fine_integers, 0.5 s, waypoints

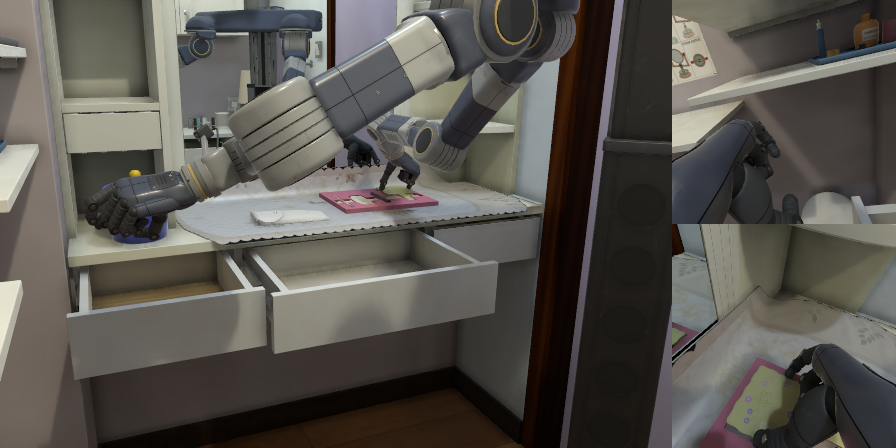R 502 -609 790, 34 -23 -91, -62 -78 -4, 48, tips 21 4 125, 15 89 122, 6 45 63, -10 43 56, -22 42 51. L 582 351 887, 57 13 -81, -36 -85 -39, 30, tips 16 -16 107, 16 -77 108, 6 -44 74, -10 -40 66, -21 -39 60. Base. Camera -103 959 1143, 44 -86 -27, -89 -46 0
50249,-60870,79034,28021,-9948,6139,4756,2108,410,12537,1492,8862,12244,618,4470,6251,-1032,4255,5628,-2168,4164,5127,58171,35067,88712,-26635,6835,-7912,2958,1586,-1592,10705,1588,-7744,10808,636,-4356,7418,-981,-4002,6617,-2097,-3871,5988,0,0,0

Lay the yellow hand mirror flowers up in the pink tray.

49840,-60091,80019,27842,-9807,5895,5326,1671,24,12431,1492,9362,12544,617,4365,7099,-1021,3865,6014,-2098,3882,5495,58165,35058,88716,-26639,6835,-7913,3010,1582,-1652,10700,1623,-7755,10810,638,-4310,7403,-986,-4013,6542,-2072,-3861,5995,-13,5,3
